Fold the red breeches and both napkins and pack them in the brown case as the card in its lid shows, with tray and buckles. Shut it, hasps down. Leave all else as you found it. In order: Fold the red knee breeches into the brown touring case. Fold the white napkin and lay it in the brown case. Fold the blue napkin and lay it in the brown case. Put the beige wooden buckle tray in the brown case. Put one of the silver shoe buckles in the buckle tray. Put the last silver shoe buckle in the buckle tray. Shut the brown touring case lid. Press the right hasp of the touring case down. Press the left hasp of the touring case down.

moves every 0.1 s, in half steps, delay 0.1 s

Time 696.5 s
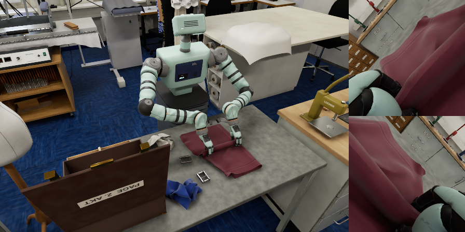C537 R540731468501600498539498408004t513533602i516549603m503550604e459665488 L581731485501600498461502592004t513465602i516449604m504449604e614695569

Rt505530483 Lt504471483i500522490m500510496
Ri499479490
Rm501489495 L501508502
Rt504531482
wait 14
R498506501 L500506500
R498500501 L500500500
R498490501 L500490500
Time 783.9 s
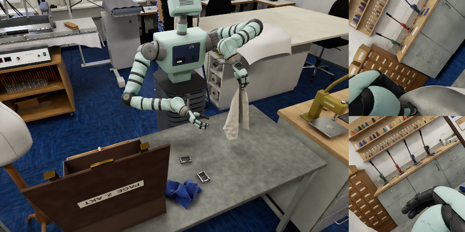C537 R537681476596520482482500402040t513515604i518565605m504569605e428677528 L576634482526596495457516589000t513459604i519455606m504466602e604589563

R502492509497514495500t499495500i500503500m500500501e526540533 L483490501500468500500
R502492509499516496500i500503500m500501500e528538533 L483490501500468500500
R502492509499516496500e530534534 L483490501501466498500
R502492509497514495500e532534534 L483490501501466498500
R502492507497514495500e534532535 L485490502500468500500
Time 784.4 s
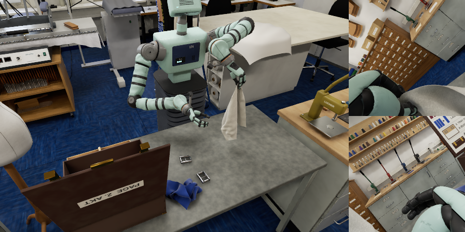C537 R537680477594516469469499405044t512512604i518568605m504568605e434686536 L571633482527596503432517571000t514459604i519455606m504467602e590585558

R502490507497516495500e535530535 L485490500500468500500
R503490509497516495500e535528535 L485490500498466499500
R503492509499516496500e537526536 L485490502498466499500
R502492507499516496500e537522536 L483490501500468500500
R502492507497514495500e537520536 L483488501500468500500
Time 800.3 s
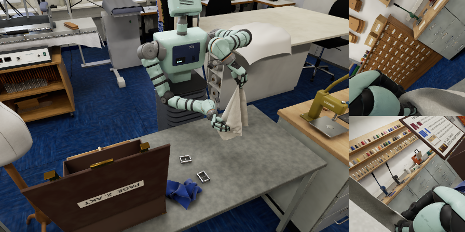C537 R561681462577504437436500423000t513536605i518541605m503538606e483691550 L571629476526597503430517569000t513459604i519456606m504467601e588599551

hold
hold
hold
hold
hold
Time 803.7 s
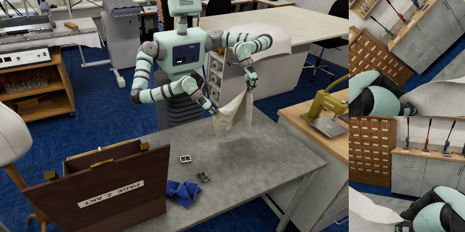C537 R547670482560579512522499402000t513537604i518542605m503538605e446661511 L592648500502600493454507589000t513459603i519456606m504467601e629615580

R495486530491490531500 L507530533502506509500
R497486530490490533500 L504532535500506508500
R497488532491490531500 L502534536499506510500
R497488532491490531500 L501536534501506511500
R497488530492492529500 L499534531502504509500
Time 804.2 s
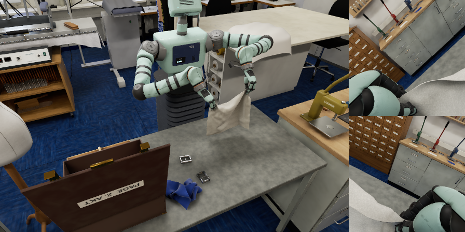C537 R545668489534594509532498405000t513537604i518542605m503538605e451651505 L593658509494600493459503591000t513459603i519456606m504467601e635620591

R497490526493492523500 L498530529502504507500
R498494522495494517500 L500522521501504504500
R497494516496496513500 L498514514
L497504510499500502500
L497498503
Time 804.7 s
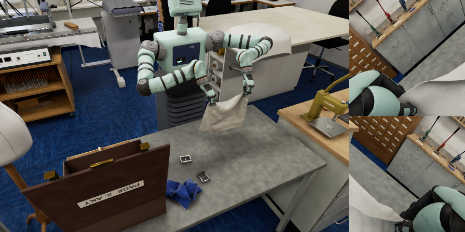C537 R544666495514599504538499407000t513537604i518542605m503538605e458644503 L593666516488599494462501592000t513459603i519456606m504467601e637624597

hold
hold
hold
hold
hold
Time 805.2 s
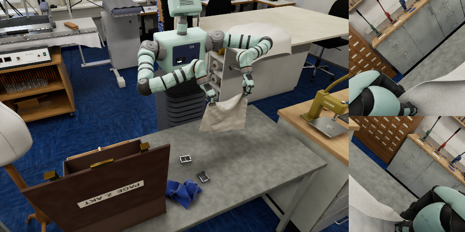C537 R544666495513599505538499408000t513537604i518542605m503538605e458643503 L593666516487599494461500592000t513459603i519456606m504467601e638624598

hold
hold
hold
hold
hold
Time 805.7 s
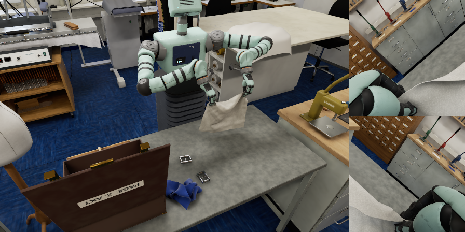C537 R544666495513599505538499408000t513537604i518542605m503538605e458643503 L593666516487599494461500592000t513459603i519456606m504467601e638624598

hold
hold
hold
hold
hold
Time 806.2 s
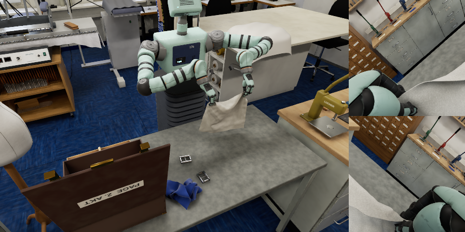C537 R544666495513599505538499408000t513537604i518542605m503538605e458643503 L593666516487599494461500592000t513459603i519456606m504467601e638624598

hold
R497502503498500508500 L498502501504502493500
R495506503495500515500 L499506502506502485500
R494508500495500517500 L501508502507500483500
R494506498495498517500 L499506502506500485500
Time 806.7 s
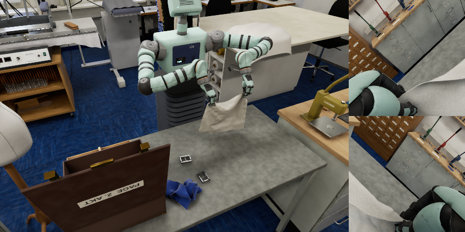C537 R543667496508600503538500407000t513537604i518542605m503538605e459642502 L593667516493600497462500593000t513459603i519456606m504467601e637624596

R496502501 L498502501503500490500
L498498501501500496500
hold
hold
hold
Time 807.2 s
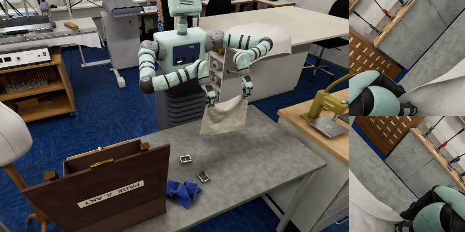C537 R543669495500600501539501408000t513537604i518542605m503538605e461640502 L594669516500600500462500592000t513459603i519456606m504467601e636624593

hold
hold
hold
hold
hold
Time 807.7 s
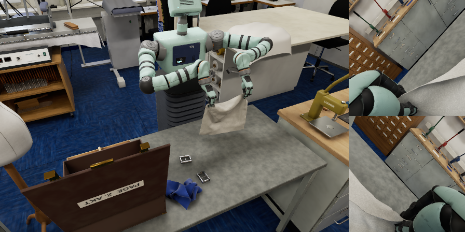C537 R543669495500600501539501408000t513537604i518542605m503538605e461640502 L594669516500600500462500592000t513459603i519456606m504467601e636624593

hold
hold
hold
hold
hold
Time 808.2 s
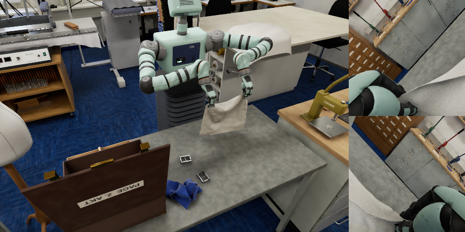C537 R543669495500600501539501408000t513537604i518542605m503538605e461640502 L594669516500600500462500592000t513459603i519456606m504467601e636624593

hold
hold
hold
hold
hold
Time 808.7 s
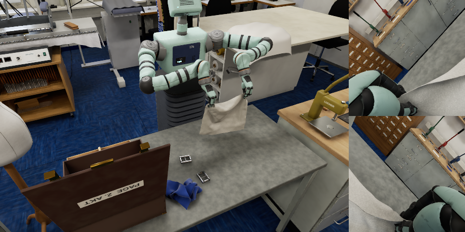C537 R543669495500600501539501408000t513537604i518542605m503538605e461640502 L594669516500600500462500592000t513459603i519456606m504467601e636624593

R502498492 L502496492
R506498481 L507498483
R509500469 L512498472
R513502464498500501500 L514500467
R513506464 L515502465
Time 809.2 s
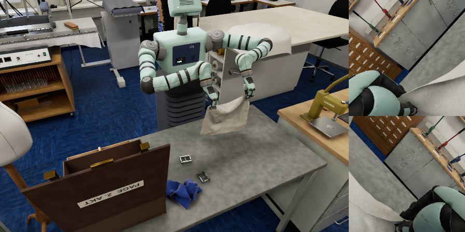C537 R545669490500600501539501408000t513537604i518542605m503538605e462641502 L596669511500600500462500592000t513459603i519456606m504467601e635625591

R512508466 L513502469
R507510475498502499500 L509504478
R503512484 L504506487
R499516498497500497500 L501510498497500497500
R495520509493500496500 L495516509493500496500
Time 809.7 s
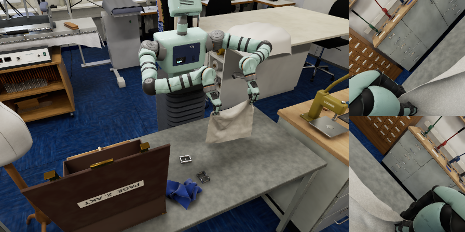C537 R547673482499600500538500407000t513537604i518542605m503538605e465643503 L599671504500600500462500592000t513459603i519456606m504467601e633627588

R490526520492500498500 L490522520490500497500
R487530530492500498500 L488528528492500498500
R487530531492500498500 L487530531493500496500
R487526531492500498500 L485528531493500496500
R485524531495500496500i496474484 L485524531494500498500
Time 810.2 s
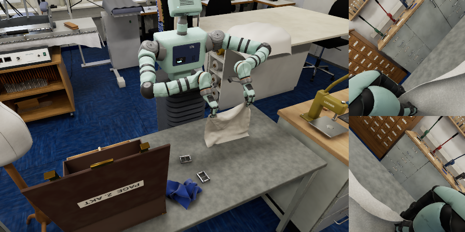C537 R545681488502600492538492408000t513537604i518542605m503538605e461649505 L597679510504600493462508592000t513459603i519456606m504467601e635632592

R485522531 L487522531
R485520531498500499500 L487520531498500499500i495528484
R484518533496500499500 L486518533497500497500
R486518533496500499500 L485518535497500497500
R485518535496500499500 L484516533
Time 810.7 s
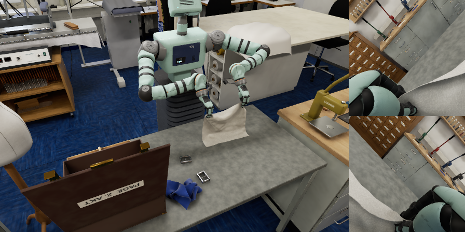C537 R541688497504599488538488408000t513537604i518542605m503538605e458655507 L594686519505599489462512592000t513459603i519456606m504467601e636636596

R485516535 L484516533498500499500
R484518533 L484518533
R485518531502500501500 L486518533502500501500
R487518531504500501500 L486518533504500501500
R487518531503500503500 L485518531504502501500
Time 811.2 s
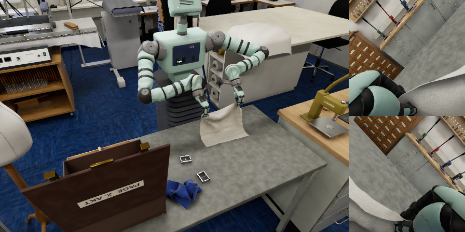C537 R538693506505599488538487408000t513537604i518542605m503538605e456661510 L590691528505599488462513592000t513459603i519456606m504467601e637640601

R486516533503500503500 L485516531504500501500
R487514530504500501500 L487514530504500501500
R488512526504500501500e496508505 L488512526
R490508520e499504502 L491508518502500501500
R492506512 L494506513
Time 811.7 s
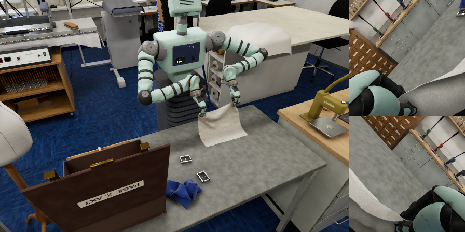C537 R535698513503600491538490408000t513537604i518542605m503538605e455666512 L587696535504600491462510592000t513459603i519456606m504467601e637644603

R496502507 L496502507
L497498503
hold
hold
R501496496502500501500 L501496496502500501500e500490494
R503496488 L503496488
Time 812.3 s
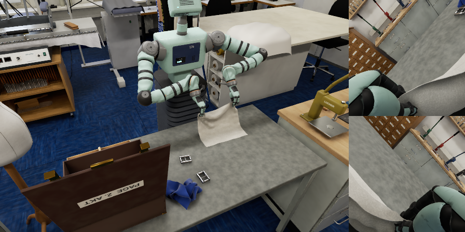C537 R534699514503600491538491408000t513537604i518542605m503538605e454666513 L586697536504600492462509592000t513459603i519456606m504467601e637645604

R506496481504500501500 L506496481502500501500
R510498474504500501500 L508496473504500501500
R512496468504500501500 L512496468505500504500
R512496466506500502500 L512496466505500504500
R512496466506500502500 L512496466504500501500
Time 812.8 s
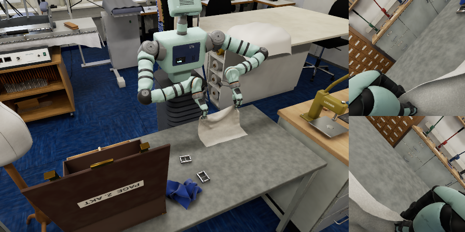C537 R537699507501600495538495408000t513537604i518542605m503538605e455663511 L589697529502600496462504592000t513459603i519456606m504467601e636642601

R512496466506500502500 L514496467506500502500
R512496468506500502500 L512496466505500504500
R513498469506500502500 L512498466506500502500
R513500469508500502500 L515500465506500502500
R512504468508500502500 L513504464507500504500
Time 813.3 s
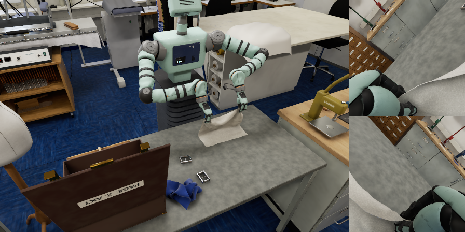C537 R541699498499600502538502407000t513537604i518542605m503538605e458660509 L593697519499600502462498592000t513459603i519456606m504467601e635641595

R510508465508500502500 L512508466507500504500
R512510468508500502500 L512512466508500502500
R511512470508500502500 L512514468508500502500
R511514470508500502500 L513516469508500502500
R510514472508500502500 L513516469508500502500
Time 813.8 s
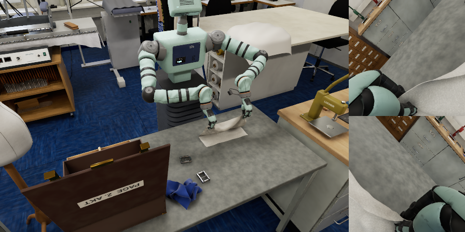C537 R545703489496599510538511408000t513537604i518542606m503538605e462658509 L597701509495599510462489592000t513459603i519456606m504467601e632642589

R510514474508500502500 L511516470508500502500
R510516474508500502500 L510518474508500502500
R510518474508500502500 L510520474507500504500
R507520475508500502500 L510520474507500504500
R507522475507500504500 L508522473506500502500
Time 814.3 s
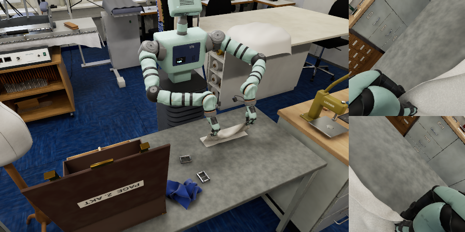C537 R548708481493598519537520409000t513537604i518542606m503538605e468658509 L601707501492598518462480590000t513458603i519456606m504467601e627645582

R508522479505500504500 L507522477506500502500
R507518483504500501500 L507520483506500502500
R503514488504500501500 L505514489504500501500
R502508494 L502508492
R499502498
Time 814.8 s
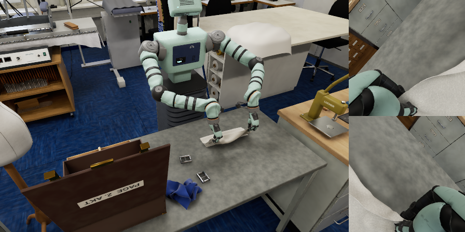C537 R550714476490596524537526411000t513537604i518542606m503538605e475658511 L603713496489597524463474589000t513458603i519456606m504467601e622648576

R498498499500500500500 L498498501
hold
hold
hold
R498500501 L502502501502502501500
R496506499 L508508500
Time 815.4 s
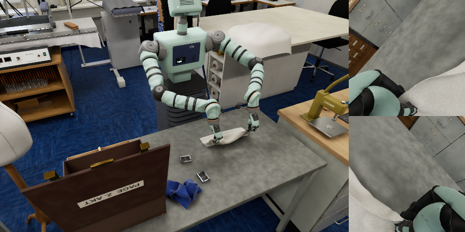C537 R550715475490596524537526411000t513537604i518542606m503538605e476658511 L603714495490597523463475589000t513458603i519456606m504467601e621648576

R495512494502500501500 L513514498502500499500
R496516493 L516518496502500499500
R496518493502500501500 L516522494502500501500
R496520493502498501500 L516522494504500501500
R494520492504498501500 L514522494506500502500
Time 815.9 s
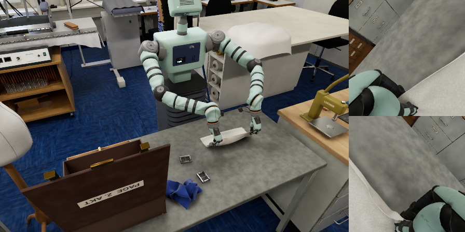C537 R550719473489596526536528411000t513537604i518542606m503538605e477659512 L607719494489596526463472589000t513458603i519456606m504467601e619651574

R495522490508500502500 L512522493508500502500
R495522488509502505500 L515522492508500502500
R495522488507500504500 L514522489508500502500
R497518491505500504500 L512518493508500500500
R493512494505500504500 L509512498506500500500
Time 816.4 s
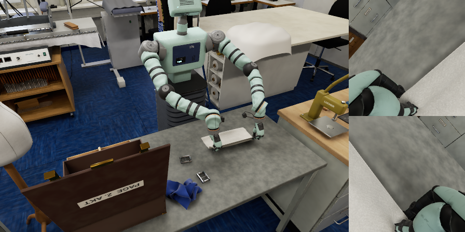C537 R550726470487594532536535414000t513538604i518542606m503538605e485658515 L611726492486593533465464586000t513458603i519456606m504467601e611654568

R490504497 L506504502
hold
hold
R493496502t505535478m502488492 L503494505t505469479i495527485
Rt502522488i498485492m501498496 L501494504499500498500t503482489i497516492m500497500
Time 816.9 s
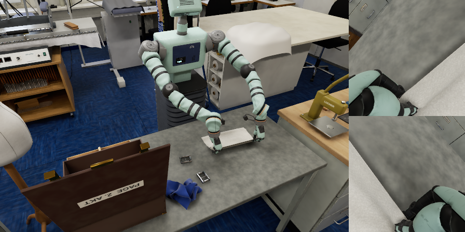C537 R550728470486593535536538414000t514538604i519542606m503538605e489658517 L611728491485592535465462586000t513458603i519456606m504467601e608654566

R496498501t500493500i500509501m500520502 Lt500510500i499495499m499478504
R496498501498500501500t499474501i501525500m500530500 L501496504t500528502i500477500m499468505
Rt499467500i500524499m500527500 Lt499536502i500478499m500464504
Ri499521498m500516498 Lt499531500i499478498m501476500
Rt500488499i499509499m500507499 Lt499514499i499490499m501490499
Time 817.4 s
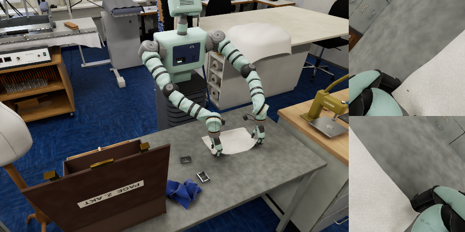C537 R550729469485593534535537414039t513514605i518565606m503567606e489658517 L611728491486593535465463586037t513485605i519435606m503434605e608654566

Rt500497500 Lt500504499i499497499m500498500
Lt500499500i500501500
Li500501500
R496496505
hold
Ri500501500
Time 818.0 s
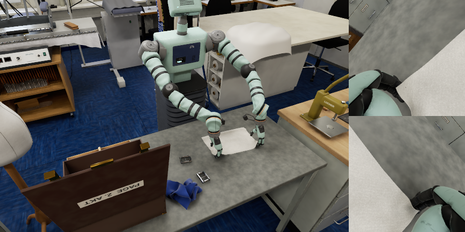C537 R550728470485593534536537414050t513508604i518570605m503571605e489658517 L611728491486593535465463586050t513492604i518429605m504429605e608654566

hold
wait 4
R482490497498500499500t500495500i500507500m500506500 L510490509496500499500t500505500i500495500m500495500
R469480491495500496500t500490500i501513500m500510500 L525482516491500495500t500510500i500490500m500490500
R466470496487500494500t500491500i500509500 L531472524487500494500e553484541
R467462507481500492500e418504474 L533464530481500494500
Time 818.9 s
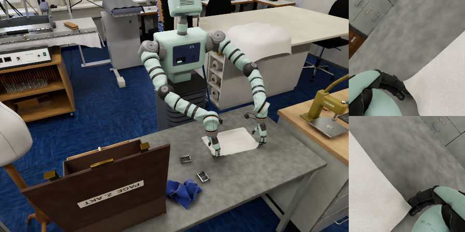C537 R546726468487594530536533413065t513501605i518580605m503578605e483659514 L615726493488595530464468587063t513498604i518422605m504423605e612654569

R471456521480500490500i500499500e421498479 L524458538478500491500
R476452531478500489500i500499500 L513452548476500491500
R474450538476500491500 L501448554476500491500
R473450542478500489500 L491448558478500491500
R477458537482500491500 L485456550481500494500
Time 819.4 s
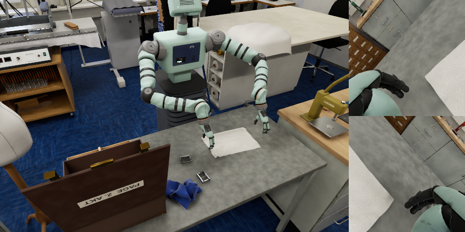C537 R539714474496600508538509408070t513498604i518580605m503581605e460660509 L620714504498600508462491592070t513502604i518420605m504419605e630647589

R481468530487500494500 L483466537487500496500
R489482516494500498500 L488480519494500498500
hold
hold
hold
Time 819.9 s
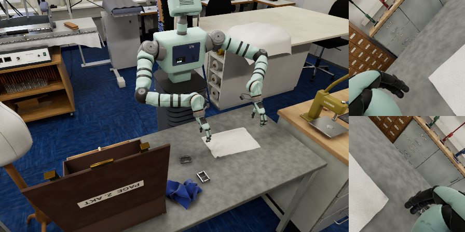C537 R536709479500600500538500408070t513498604i518580605m503581605e452660510 L618709510500600500461500592070t513502604i518420605m504419605e635644599

hold
hold
R519502508500502500500t500503500i500498500m500499500 L478502489500502500500t500498500i500502500m500502500
R543510510498504499500t500509501i500494501m500496501 L458512473500506500500
R562526510498506499500t500503500i500498500m500498500 L445528461500508500500
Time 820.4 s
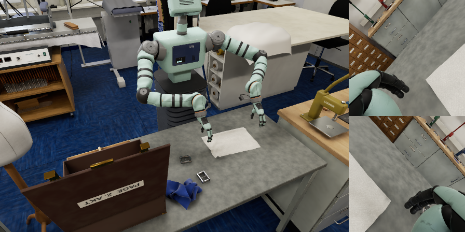C537 R539709480500600500537500407068t513499605i518579605m503580605e454661510 L614709508500600500463500593068t513501604i518421605m504420605e634645598

R570542510500508500500t500499500 L438542455500508500500
R560554509498508499500i500502500 L447554459498506499500
R544560507496506499500e558516523 L460562472496504499500
R526556505497502497500i500501500e538514520 L475558484
R512546503497500497500e522514517 L486546492497502497500
